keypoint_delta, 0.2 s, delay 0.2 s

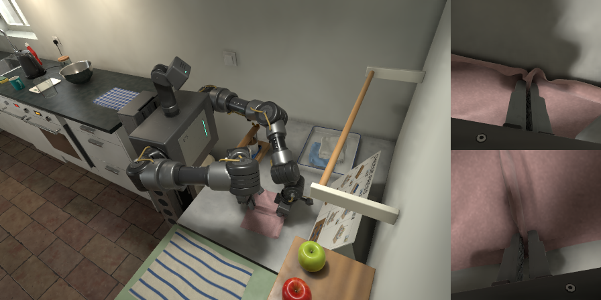R -24 1011 748, 19 98 -9, -41 0 -91, 8. L 91 1010 695, -25 96 11, -41 0 -91, 3. Base. Camera 1026, -10 66 75, 99 14 0

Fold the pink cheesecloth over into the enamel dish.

R500496500499500496502500504 L500497500498500496502500504 B500500500
